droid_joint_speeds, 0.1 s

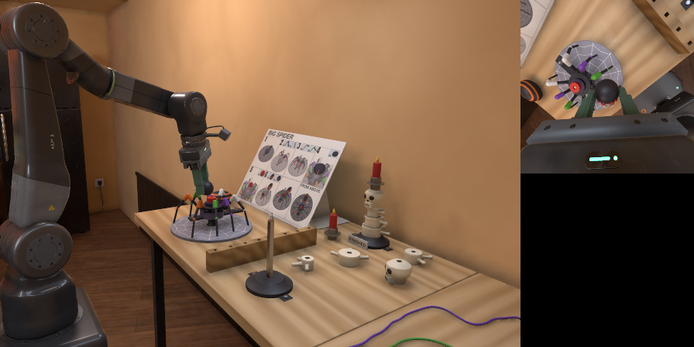R joints -16 12 94 -2 63 -121, 477 45 154, 18 2 -98, -66 -74 -14, 43. Torso joints 360. Base. Camera 20 -908 427, 55 81 -22, 83 -56 2

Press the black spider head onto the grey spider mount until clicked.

[-0.56, 0.01, 0.26, -0.31, -0.36, -0.91, 0.70, 0.000, 0.000, 0.000, 0.00]
